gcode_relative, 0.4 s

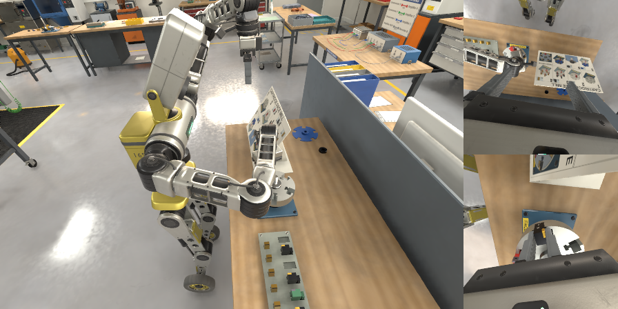R 397 -15 1005, 0 1 -100, 92 40 0, 20. L 329 89 1393, 0 0 -100, 0 100 0, 110. Base. Camera 325 -647 1688, -8 74 -67, 100 4 -7

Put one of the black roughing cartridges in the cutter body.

T1 G91 G1 X0.2 Y0.9 Z-0.7 A0.0 B0.0 C0.0 S32.6
